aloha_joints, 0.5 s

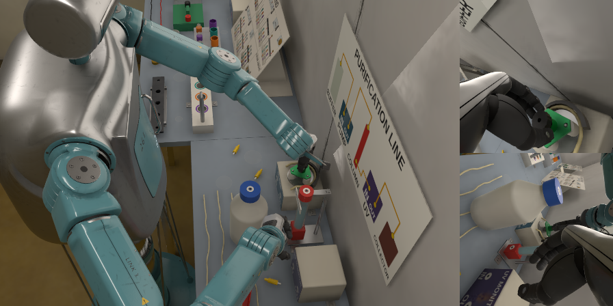R joints 64 65 -89 117 66 -29 -38, 430 -202 179, 47 -4 -88, 8 100 0, 36, tips 15 21 125, 21 72 126, 4 71 125. L joints 64 -2 -80 58 29 -103 119, 528 68 146, 0 0 -100, -46 -89 0, 27, tips 16 -26 124, 21 -67 126, 4 -67 125. Torso joints 474. Base. Camera 252 -710 1146, 6 64 -77, 100 -8 1
[1.126, -0.028, -1.390, 1.015, 0.507, -1.806, 2.077, 0.28, 0.016, -0.026, 0.124, 0.021, -0.067, 0.126, 0.004, -0.067, 0.125, 1.125, 1.130, -1.555, 2.035, 1.156, -0.509, -0.671, 0.37, 0.015, 0.021, 0.125, 0.021, 0.072, 0.126, 0.004, 0.071, 0.125, 0.474, 0.000, 0.000, 0.000]

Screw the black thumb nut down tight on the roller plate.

[1.140, 0.220, -1.503, 1.404, 0.485, -1.543, 1.713, 0.08, 0.016, -0.037, 0.122, 0.020, -0.058, 0.123, 0.004, -0.061, 0.124, 1.125, 1.130, -1.556, 2.032, 1.160, -0.506, -0.676, 0.37, 0.015, 0.021, 0.125, 0.021, 0.072, 0.126, 0.004, 0.072, 0.125, 0.475, 0.000, 0.000, 0.000]
